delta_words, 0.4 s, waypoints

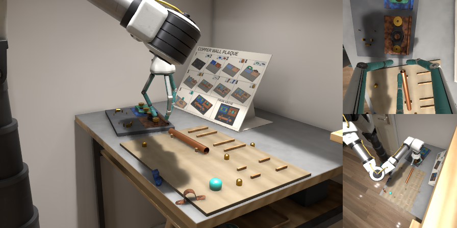R -30 335 1090, 0 100 0, 99 0 -14, 45, tips 0 -29 199, 25 14 199, -25 14 200. Base. Camera 406, 0 29 96, 100 1 0

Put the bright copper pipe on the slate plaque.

R right 65 down 3 near 93 ccw 35 open 1t500500500i500500500m500500500 B500500500
